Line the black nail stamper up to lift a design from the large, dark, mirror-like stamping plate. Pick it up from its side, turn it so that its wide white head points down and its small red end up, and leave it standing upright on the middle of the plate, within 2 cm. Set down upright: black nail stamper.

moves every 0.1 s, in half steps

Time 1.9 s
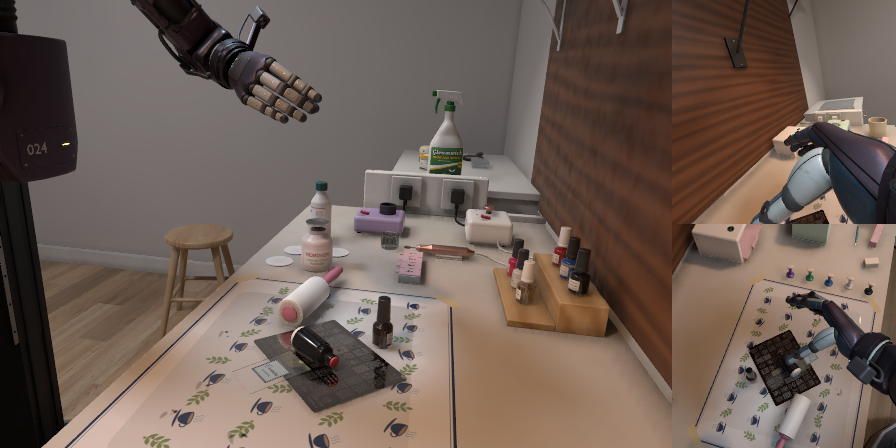C516 R495510413585553495502487401080t513490603i518589604m503590605r489590602l476588586e417454403

R499500503t500501500i500499500m500499500r500499500l500499500
R497508499498496501500t500512501i500488501m500488500r500488500l500491504
R496520495497488503500t500509501i500487501
R495536487493478505500t500507500i500494500m500490500r500490500l500493504
R493550481490470508500t500505500i500497500
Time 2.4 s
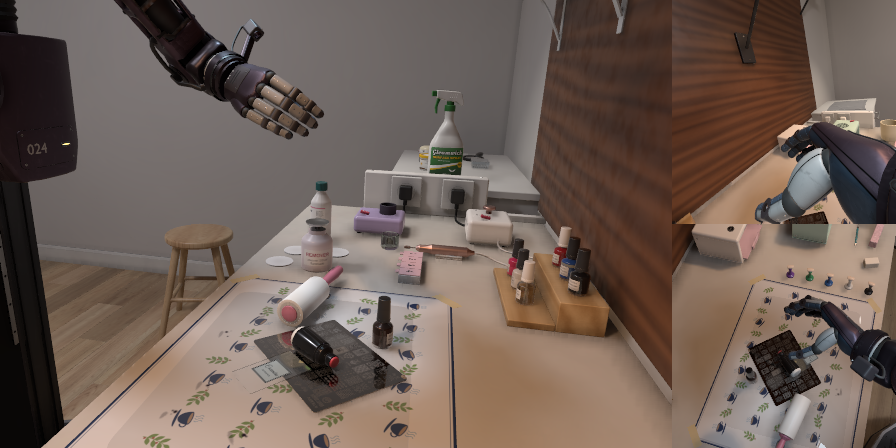C516 R494516411584555502514484402064t513500604i518577605m503577605r490577602l476579590e417455400

R493558479490466508500t500513501i500494501m500497500
R491560482490464508500t500504500i500499500m500499500e499530443
R493558481488464509500t500499500e498544429
R493556481489464510500e492554418
R496554482489464510500e487558417
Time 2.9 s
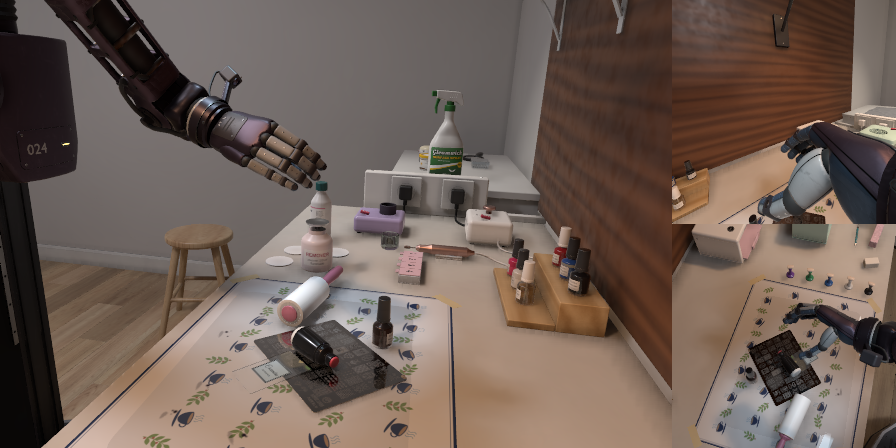C516 R493530407576562520542477412059t513504605i518576605m503576605r490576602l476578591e416464384

R495552485490464508500e481558424
R495554510495464508500e480598409
R498538513496472508500e464654388
R498522490493482505500e446674392
R497514474492486501500e444656427
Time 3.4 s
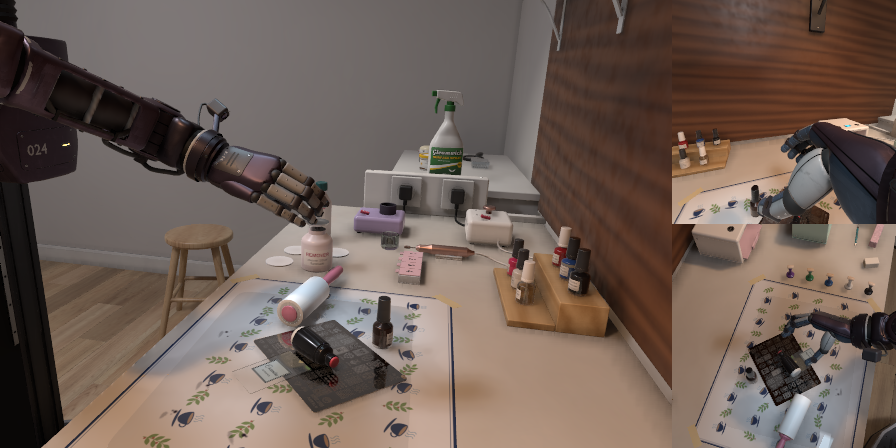C516 R492541407564569535565476428059t513504605i518576605m503576605r490576602l476578591e409494360

R496518478492484501500e451614454
R500530483491476505500e458566473
R502540487492468507500
R500542489490464508500
R499542492490462508500
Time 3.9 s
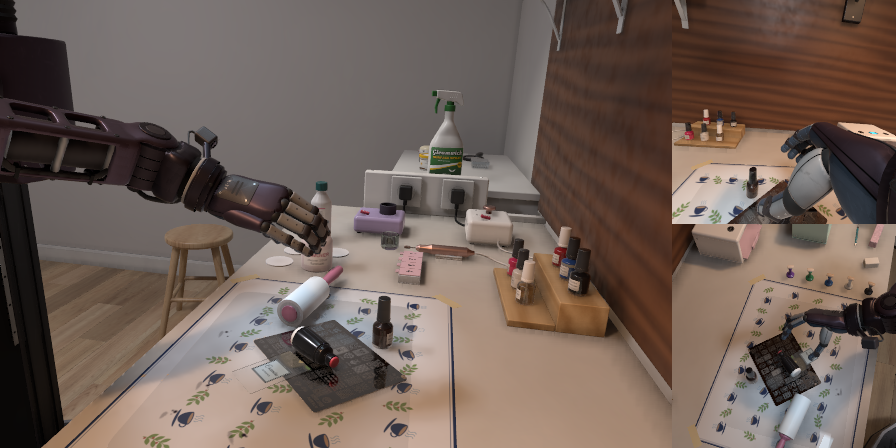C516 R491551402549576543583474450059t513504605i518576605m503576605r490576602l476578591e400510352

R499540492490464508500
R500538494489464510500e497498499
R501536496489464510500e508494504
R501536497490464508500
R504534499490464508500
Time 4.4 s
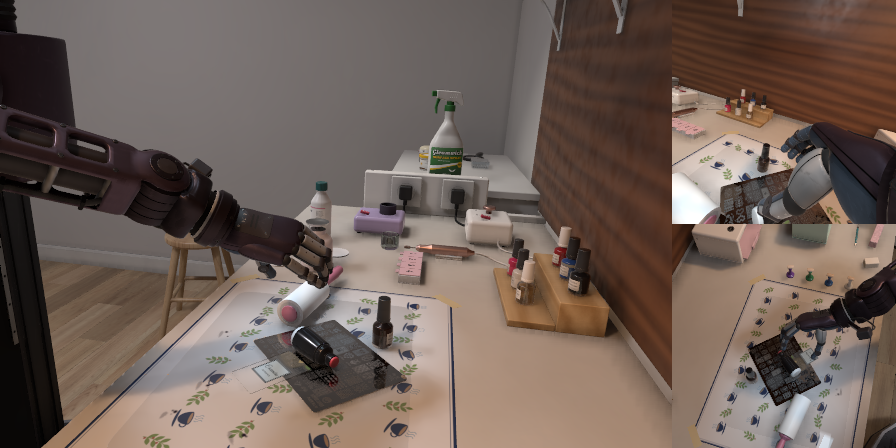C516 R491561400530582548595478479059t513504605i518576605m503576605r490576602l476578591e401508353

R504532501488464509500
R508526497488466507500
R505522496489468506500e556442550
R503516497492476507500e539468537
R498512501494484506500e522492520
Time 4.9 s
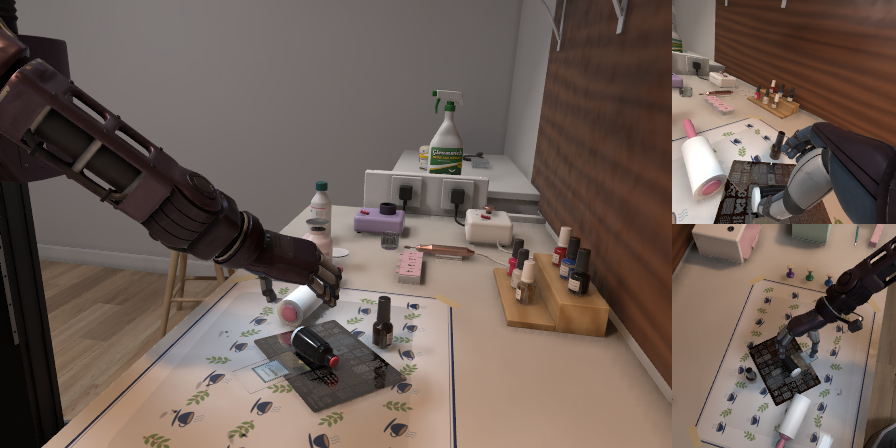C516 R492568399510588546598484510059t513504605i518576605m503576605r490576602l476578591e413494363

hold
hold
hold
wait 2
R498498505
hold
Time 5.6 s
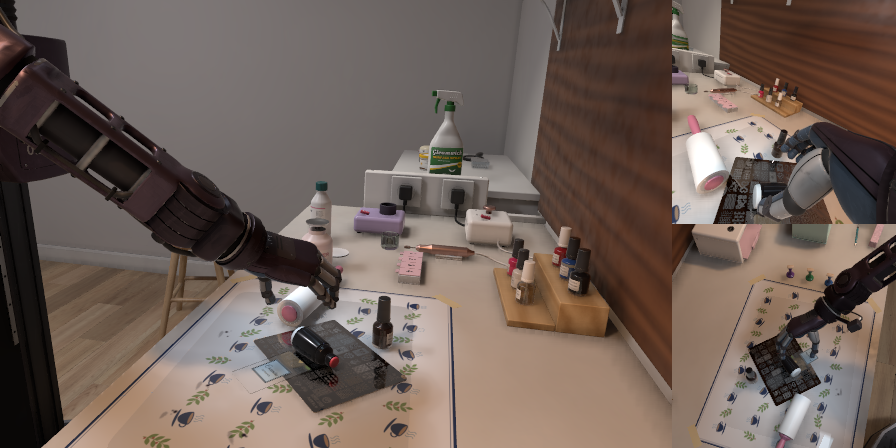C516 R492569399508589546598485512059t513504605i518576605m503576605r490576602l476578591e414494364

hold
hold
R508510504497490503500
R515524507493480505500
R520542508492474507500
R517554507492474507500
